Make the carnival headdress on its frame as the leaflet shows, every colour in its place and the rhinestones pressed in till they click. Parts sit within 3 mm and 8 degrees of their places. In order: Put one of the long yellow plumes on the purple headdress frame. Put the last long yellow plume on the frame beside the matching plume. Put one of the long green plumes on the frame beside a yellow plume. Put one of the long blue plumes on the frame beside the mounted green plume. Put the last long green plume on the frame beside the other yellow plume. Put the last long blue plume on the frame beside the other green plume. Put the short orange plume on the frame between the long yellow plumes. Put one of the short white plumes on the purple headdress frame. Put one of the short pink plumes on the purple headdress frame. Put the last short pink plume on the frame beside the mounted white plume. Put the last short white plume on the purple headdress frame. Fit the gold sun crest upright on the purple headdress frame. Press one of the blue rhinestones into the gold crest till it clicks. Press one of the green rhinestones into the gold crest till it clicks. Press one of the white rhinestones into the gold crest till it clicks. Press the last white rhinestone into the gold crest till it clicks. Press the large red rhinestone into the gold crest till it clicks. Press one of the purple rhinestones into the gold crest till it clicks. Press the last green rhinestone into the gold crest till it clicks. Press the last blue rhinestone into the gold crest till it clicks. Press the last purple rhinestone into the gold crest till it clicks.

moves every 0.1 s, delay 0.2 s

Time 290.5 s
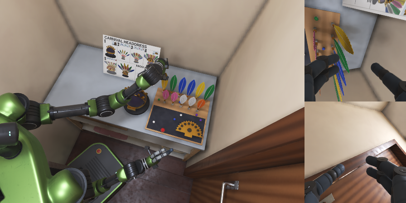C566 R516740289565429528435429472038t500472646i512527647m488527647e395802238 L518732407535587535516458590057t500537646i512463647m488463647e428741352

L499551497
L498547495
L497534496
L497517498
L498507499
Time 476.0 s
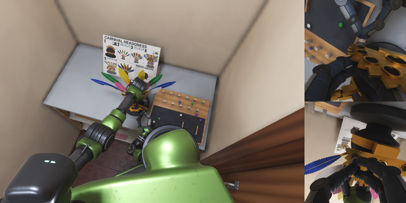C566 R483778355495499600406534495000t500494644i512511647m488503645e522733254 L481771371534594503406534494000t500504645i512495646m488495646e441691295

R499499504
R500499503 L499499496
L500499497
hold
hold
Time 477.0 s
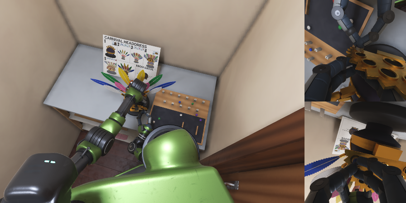C566 R483778358491501600407535491000t500496643i512512647m488501644e522733252 L481771369534594504406535494000t500504645i512495646m488495646e440696292

R499497506 L500500493
R499498507t500527481 Lt500493497i500506498m500506498
R498498506 Lt500481488i500516492m500516491
Lt500471479i500525485m500525485
Lt500474481i500524486m500523486
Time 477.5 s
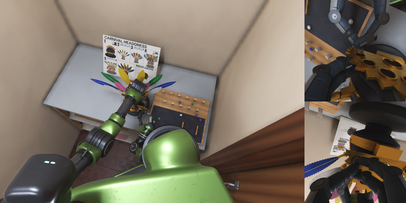C566 R483778358488502599407535488000t500497642i512514648m488499643e523732251 L481771369534594505406535494000t500501644i512495646m488496646e439697291

Lt500476482i500525485m500523486
Lt500478483i500524485m500521487
Lt500479484i500523486
Lt500482487i500520488m500516491
Li500521488
hold
R498498504 L498501495t500483487i500520488
R497499501 L498501497t500483488m500515491
R497499500 L499501499i500519489
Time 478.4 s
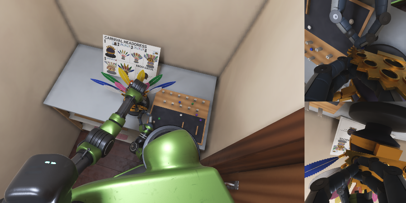C566 R483778358488502599407535488000t500497642i512514648m488499643e523732251 L481771369535594505406535494000t500495640i512497645m488502643e439697291

R497499499 L499500500t500488491i500515491m500511494
Lt500493495i500511495m500507497
L498499499t500496497i500507497m500503499
Lt500501500i500502499m500499501
Lt500507503i500497501m500494503
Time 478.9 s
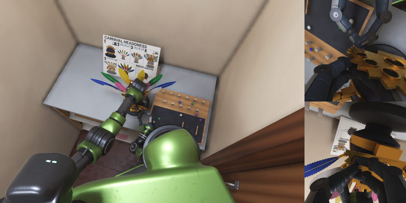C566 R483778358489502599407535489000t500497642i512513648m488499643e523732251 L481771369534594504406535494000t500497640i512497645m488501644e440696292

hold
Rm500483489 Lt500506502m500495502
Rt500519488i500476488m500490494 Lt500506502i500498501m500495502
R498499498t500500498i500492495m500506500 Lm500494502
Rt500485503i500505499m500519504 Lt500506502
R498499497t500482503i500508499m500519503 Lt500506502
R498499494501502500500i500510501m500515503 Lt500507502i500498501m500493502
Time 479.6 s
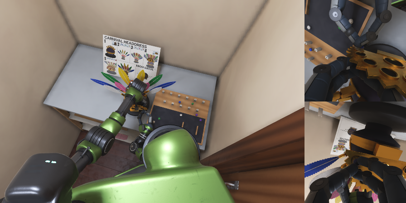C566 R483778358489502599407535489000t500495642i512512647m488502643e522732251 L481771369534594503406534494000t500500641i512495646m488499645e440695292

R498500490502504500500t500493501i500506500m500507501
R497500484i500502500
R497500480 Lt500507502m500492503
R502502483496502499500i500499500
R509504490489504499500
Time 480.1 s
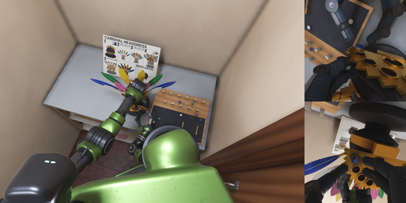C566 R482778355492500600407535492024t500479645i512521646m488520646e523733253 L481771369534594504406534494000t500501640i512495646m488500644e440695292

R520510496479507500500
R528515497471510503500 Lt500498499i500502498m500501499
R532516498465511506500 Lt500483491i500513493m500514493
R531515498462511509500 Lt500472482i500522486m500524486
R528512500461510510500 Li500521487
